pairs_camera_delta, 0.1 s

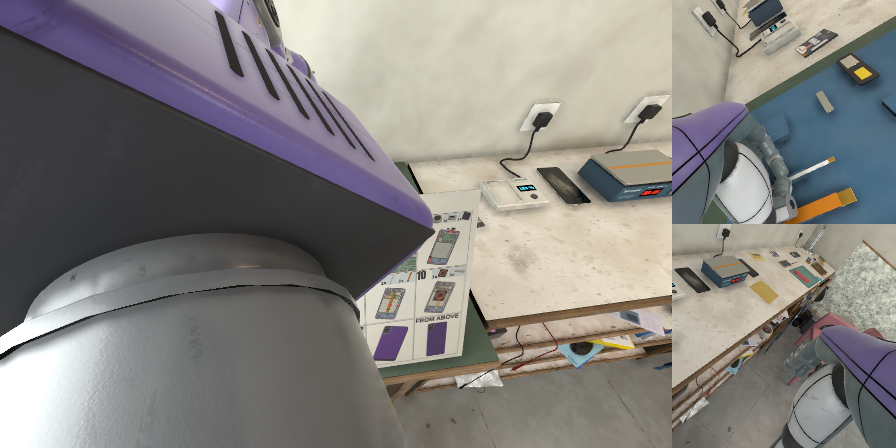R 291 73 110, 0 65 76, 94 -26 22, 96, tips 15 -12 123, 21 106 124, 4 106 125, -13 107 122. L 46 -97 760, 3 68 73, -97 19 -14, 0, tips 17 -39 107, 19 -53 108, 7 -43 71, -10 -40 63. Base. Head 70 50. Camera 1385, 0 -65 -76

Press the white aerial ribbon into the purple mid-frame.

R: position x=+0 y=+0 z=+0 | L: grip=+1 thumb thumb_x=+0 thumb_y=-2 thumb_z=-1 index index_x=+0 index_y=+2 index_z=+0 middle middle_x=+0 middle_y=+0 middle_z=+0 ring ring_x=+0 ring_y=+0 ring_z=+1
